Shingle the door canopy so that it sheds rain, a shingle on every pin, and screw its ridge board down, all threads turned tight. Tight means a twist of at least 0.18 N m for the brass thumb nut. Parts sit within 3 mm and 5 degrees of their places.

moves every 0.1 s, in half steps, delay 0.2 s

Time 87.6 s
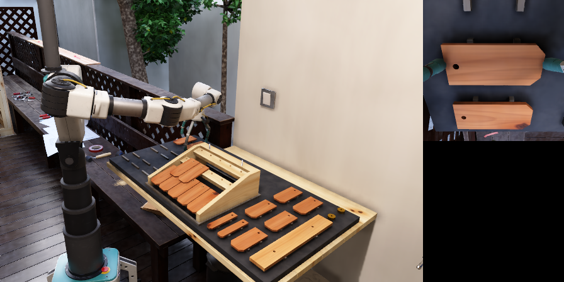C523 R482674669484597519403488481148t500424700i568538699m425543699e462602571

R498398475
R498414475502500499500
hold
hold
hold
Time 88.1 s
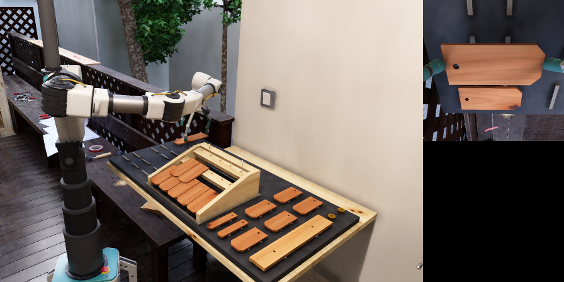C523 R482660665485597520402489481148t500424700i568538699m425543699e465596566

hold
hold
R498474497
R498452489
R500426468501500497500
R501414444502500496500
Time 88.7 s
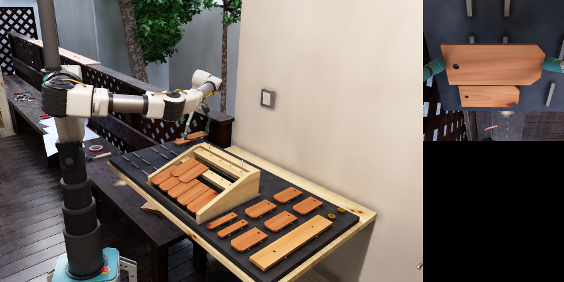C523 R482658665485597520402488481148t500424700i568538699m425543699e465594565

R504416413
R506424387504500495500
R505442368
R506456359504500495500
R505468354504500495500
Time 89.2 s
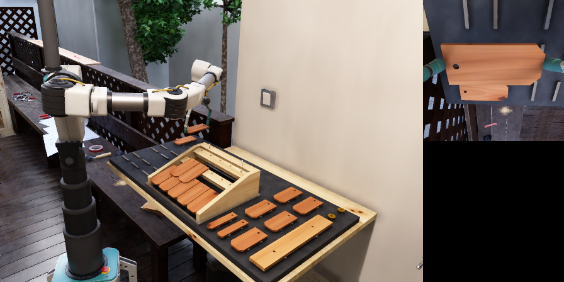C523 R483644654487597522402491482148t500424700i568538699m425543699e469588553

R507478353504500495500
R506486351504500495500
R506490351504500495500
R506490351504500495500
R506490351504500495500
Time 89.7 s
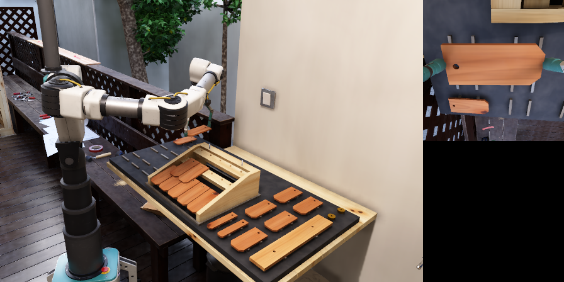C523 R485638626491596525402495482148t500424700i568538699m425543699e470588524

R506492351504500495500
R506490351504500495500
R506494351504500495500
R507496350502500496500
R508502352502500496500
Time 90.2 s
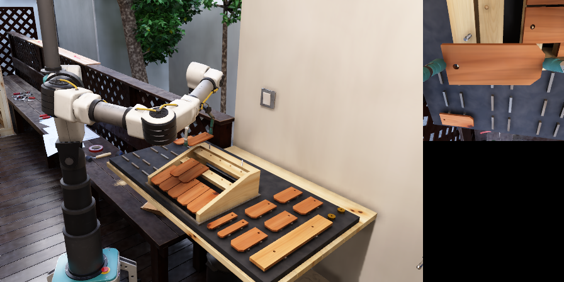C523 R487636598494596529402500482148t500424700i568538699m425543699e462589496

R510510353502500496500
R510526358502500496500
R508542366502500496500
R510562390502500496500
R509574417
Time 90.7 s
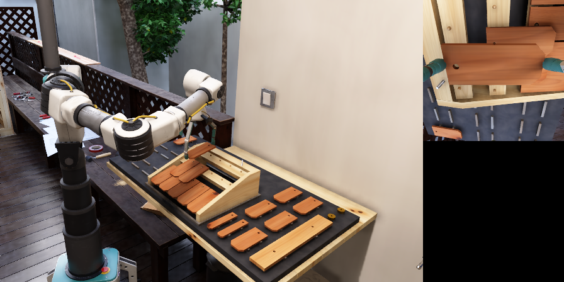C523 R489637570497595531402503482148t500424700i568538699m425543699e447591473

R507578449501500497500
R505570475
R504548492
R502526499
R499510503499500498500
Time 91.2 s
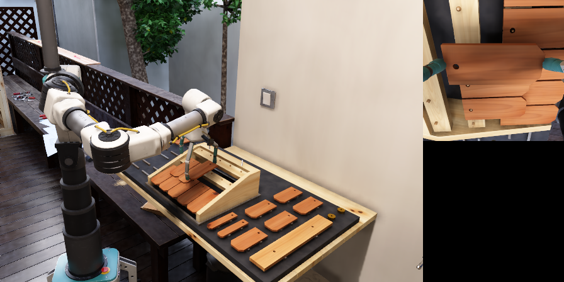C523 R490651554499595532402505482148t500424700i568538699m425543699e436594462

R497502502
hold
hold
R499506503503500501500
R502514503506500501500
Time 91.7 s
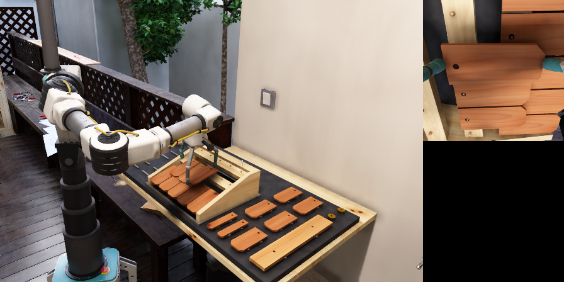C523 R491654553500595532402506482148t500424700i568538699m425543699e435595462

R503520505
R503520505
R502516506
R501512504
hold
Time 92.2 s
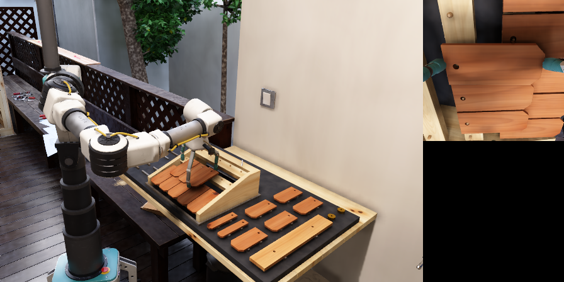C523 R492658554499594534402506482148t500424700i568538699m425543699e435596462

hold
R497500502
hold
hold
hold
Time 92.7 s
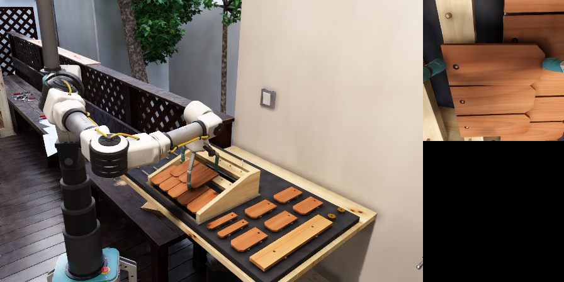C523 R492659554499594534402506482148t500424700i568538699m425543699e435597462

Rt500491500i507504500
Ri508505500
Rt500490500i509505500
Ri504503500
Rt500500499i499500500
hold
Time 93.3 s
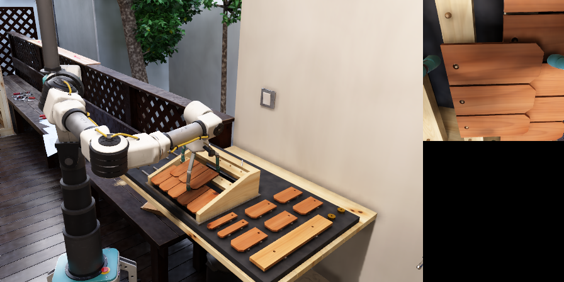C523 R492659554499594534402506482161t500413700i577543699m425543699e435597462

Ri497499500
Rt500501500
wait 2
R496474501t500499500i501501500
R491448501
R488416511498500501500
R483396528
R481394561497498502500e542472534
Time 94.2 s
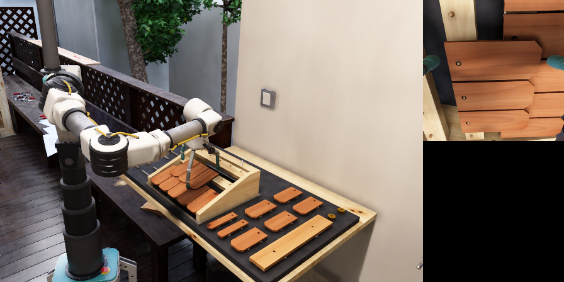C523 R492655554499594534402506482160t500414699i574543699m425543699e435596462

R477406591e561472555
R473432620496500505500
R471458636496500505500
R471480646496500505500
R471498650496500505500
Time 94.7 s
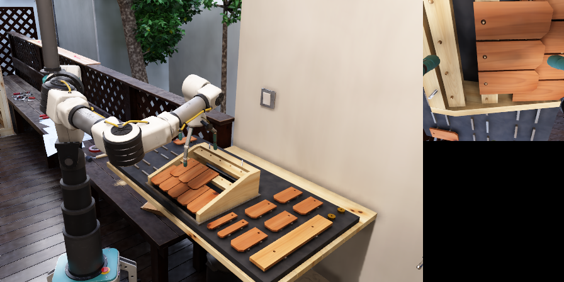C523 R488638568497594533402504482160t500414699i575543699m425543699e444591469

R469510651496500505500
R472516652495500503500
R472522652495500503500
R471524650495500503500
R471524650496500505500
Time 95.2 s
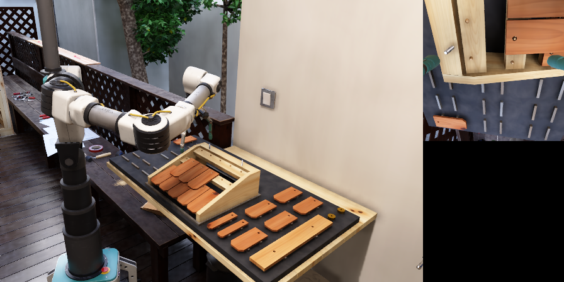C523 R483639595494595530402499481160t500414699i575543699m425543699e459592490

R471524650496500505500
R474524651496500505500
R474524651495500503500
R471524650495500503500
R471524650495500503500
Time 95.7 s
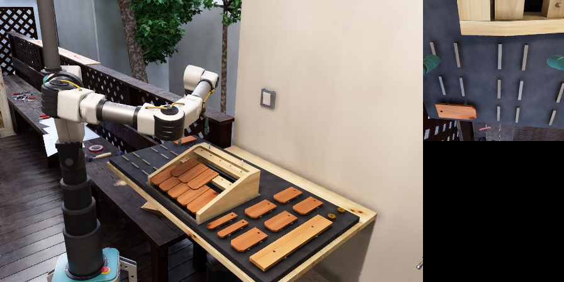C523 R479644623490596526402495481160t500414699i575543699m425543699e468593517

R471526650496500505500
R473528649496500505500
R472530647
R471534646497500502500
R471542643497500502500
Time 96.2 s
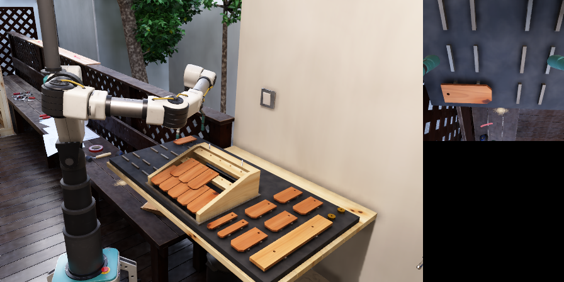C523 R474649651486596523402491481160t500414699i575543699m425543699e470593546

R470552638497500502500
R472562623
R475570602498500501500
R480568574
R485562549
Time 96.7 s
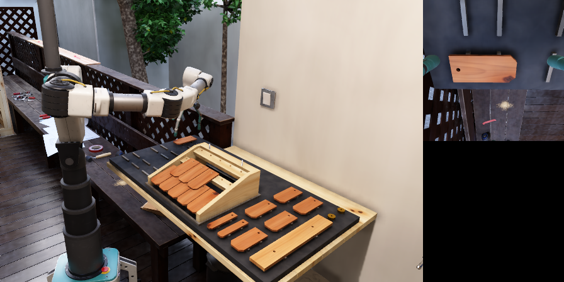C523 R470659677484597520403488481160t500414699i575543699m425543699e462595574

R491544526
hold
hold
R497502499
hold
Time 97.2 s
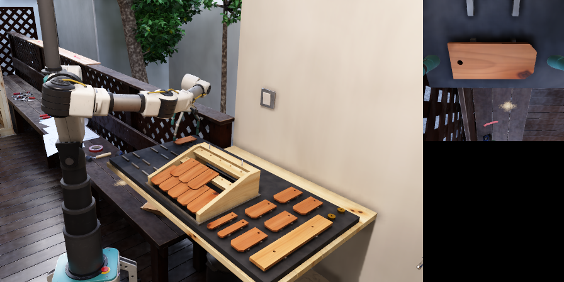C523 R468668685484597520403487481160t500414699i575543699m425543699e456599584

hold
R494512506
R492526510498500501500
R491534511
R492532510
hold
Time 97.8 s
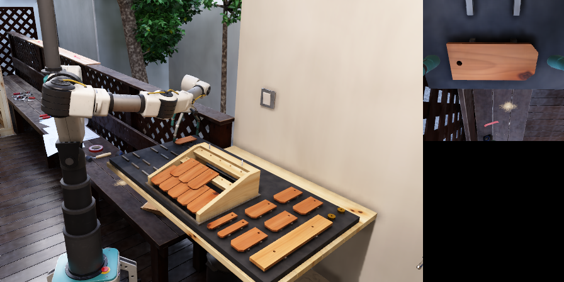C523 R467670686484597520403487481160t500414699i575543699m425543699e455600585

R495510503
R496504501
hold
hold
hold
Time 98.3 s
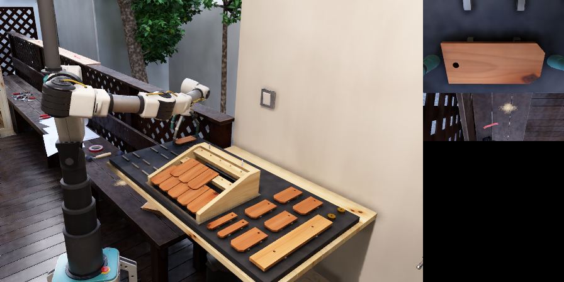C523 R467674687483597520403487481160t500414699i575543699m425543699e454601587

Rt500510500i491495500
hold
hold
Rt500503500i498498500
Rt500503501i497496501
Rt500505501i496494502
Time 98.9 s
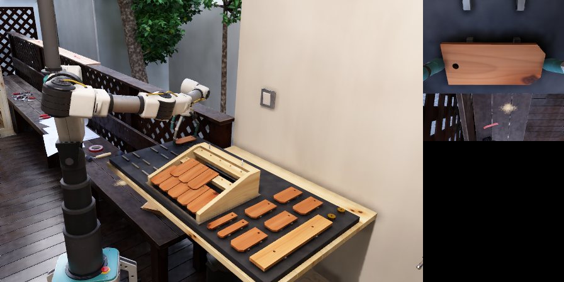C523 R467674687483597520403487481149t500422699i567540699m425543699e454602587

Rt500505501i494492502
Rt500506501i493491502
Ri492490502
Rt500507501i491489501
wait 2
R499472498
R499446491
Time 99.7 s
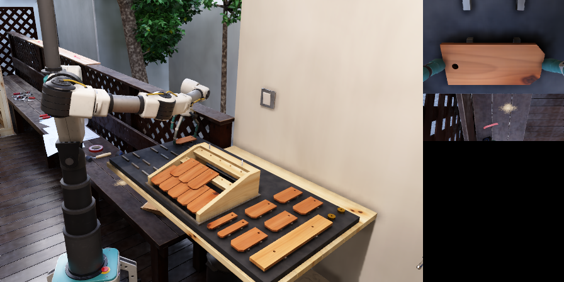C523 R467674687483597520403487481147t500423700i566539700m425543699e454602587

R504414473502502499500
R507402457
R507420457
R504450471502500499500
hold
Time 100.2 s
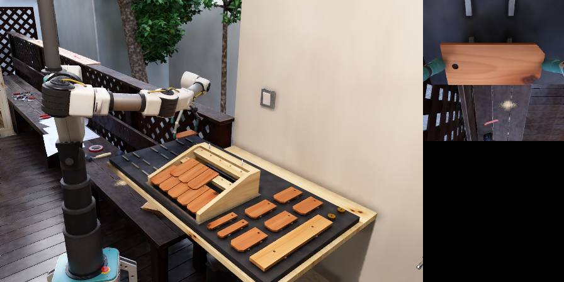C523 R468663683484597520402488482147t500423700i566539699m425543699e457597583

hold
R497496499
hold
hold
R500480486
R505462468499500498500
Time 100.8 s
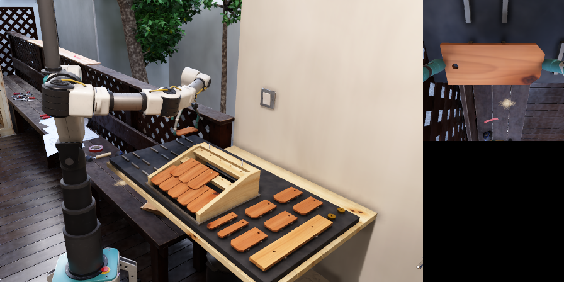C523 R468659681484596521402488482147t500423700i566539699m425543699e460595578

R512448436
R519446407501500497500
R526450381
R529456364503500498500
R531460356503500498500
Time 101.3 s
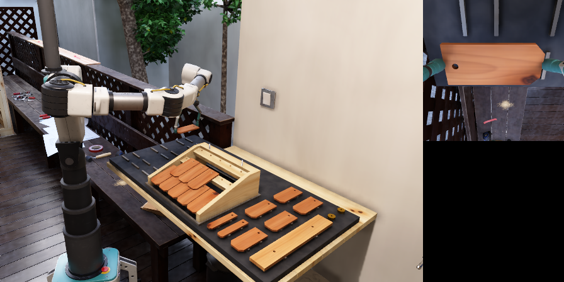C523 R470652671485597521402489482147t500423700i566539699m425543699e464592571

R530464352502500496500
R530468352502500496500
R529472350502500496500
R530474352502498496500
R530474352502498496500
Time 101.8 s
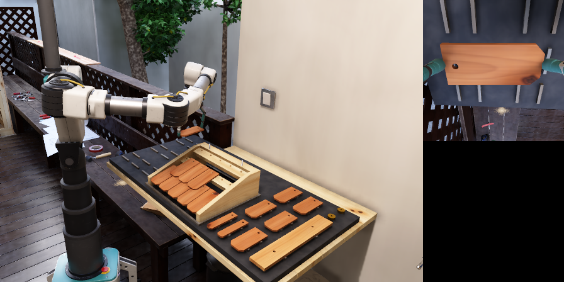C523 R477645641488596524402493482147t500423700i566539699m425543699e470591538

R530472352502500496500
R530472352502500496500
R530472352502500496500
R530474352502500496500
R530474352502500496500
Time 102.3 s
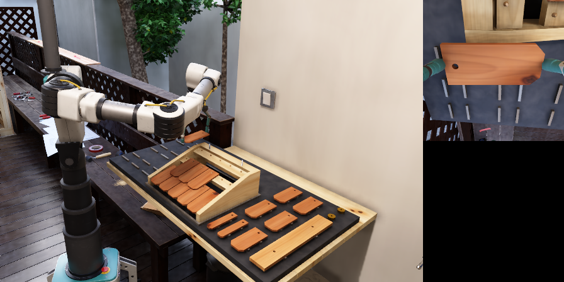C523 R483640616491596526402496482147t500423700i566539699m425543699e468591515

R530474352502500496500
R530474352504500495500
R530474352
R530476352504500495500
R532480351
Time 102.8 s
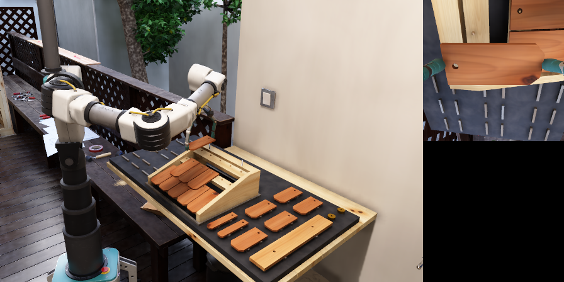C523 R489636587494596529402499482147t500423700i566539699m425543699e460590491

R532490351502500496500
R533504352502500496500
R533528359502500496500
R530552373502500496500
R525578401
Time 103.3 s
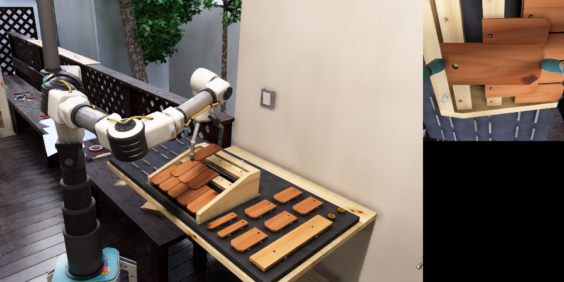C523 R495634559496595531402502482147t500423700i566539699m425543699e446589471

R521592431499500496500
R515592461
R508580483
R504554495
hold
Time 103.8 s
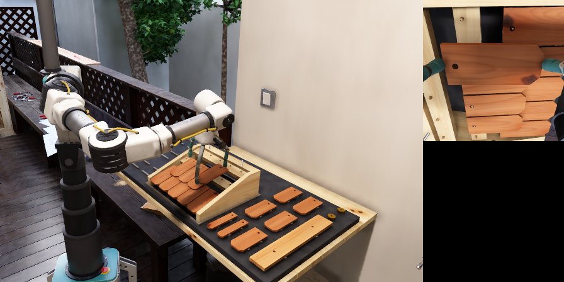C523 R500649542498595532402504482147t500423700i566539699m425543699e436593462

hold
hold
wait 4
R498496504
hold
hold
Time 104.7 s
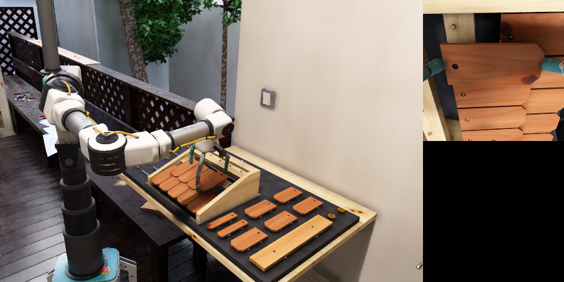C523 R501654542499595531402504482147t500423700i566539699m425543699e435595461

R498506504503498501500
R501514504506498501500e491502494
R501522504
R502522503
R501518504502500499500
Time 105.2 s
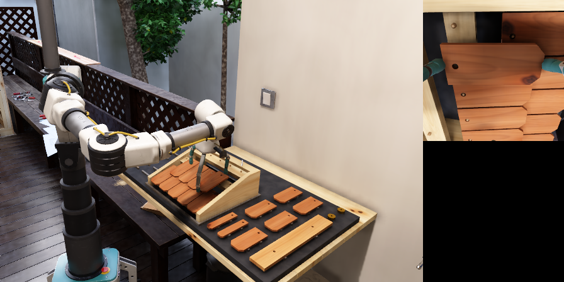C523 R501656542498594533402504481147t500423700i566539699m425543699e435595461

R501512504
R499506503
hold
hold
R497498502
